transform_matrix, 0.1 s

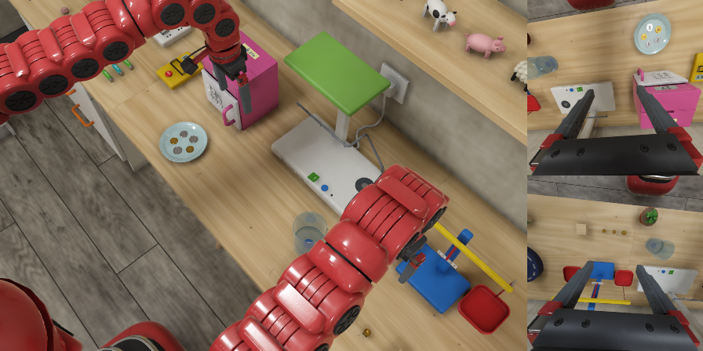R 644 -299 283, 0 1 -100, 0 100 1, 80. L 687 184 250, 3 -5 -100, 3 100 -5, 80. Camera 303 -429 1152, 29 40 -87, 76 -65 -4
right matrix: -1.000 0.004 0.002 0.644 0.004 1.000 0.010 -0.299 -0.002 0.010 -1.000 0.283; gripper: 0.080
left matrix: -0.999 0.030 0.026 0.687 0.028 0.998 -0.052 0.184 -0.027 -0.052 -0.998 0.250; gripper: 0.080

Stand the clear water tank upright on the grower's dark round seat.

right matrix: -1.000 0.004 0.004 0.645 0.004 1.000 0.008 -0.299 -0.004 0.008 -1.000 0.283
left matrix: -0.989 0.107 0.101 0.700 0.089 0.982 -0.166 0.156 -0.117 -0.155 -0.981 0.257
